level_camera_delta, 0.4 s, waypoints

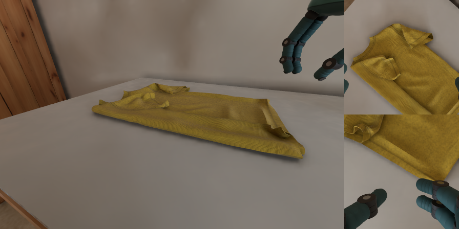R 263 36 282, -9 99 4, -20 -6 98, 35, tips 0 -27 146, 12 26 147, -12 26 147. L -7 -118 376, -11 96 25, 97 5 25, 126, tips 0 76 146, 12 -74 146, -12 -74 146. Base. Head 24 26. Camera 946, 0 44 90, 100 0 0

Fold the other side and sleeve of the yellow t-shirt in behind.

R508504531495536494501t500500500i500500500m500500500 L519441494518552496500t500500500i500500500m500500500
